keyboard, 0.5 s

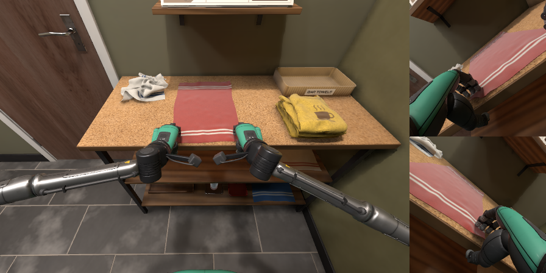R 117 456 391, 0 91 42, -4 -42 91, 51, tips 15 14 124, 21 81 126, 4 80 126, -12 79 122, -28 81 110. L -101 457 387, 2 91 42, -5 42 -90, 50, tips 15 -15 124, 21 -79 125, 4 -82 125, -13 -79 122, -27 -77 109. Base. Head 0 38. Camera 1257, 0 74 68, 100 0 0

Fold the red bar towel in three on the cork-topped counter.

R> r4 s7 x17 thumb 0 6 0 index 1 -9 0 middle 0 -9 0 ring 0 -8 0 little 0 -5 0 L> r4 s7 x15 thumb 0 -5 0 index 0 7 0 middle 0 7 0 ring 0 8 0 little 0 8 0
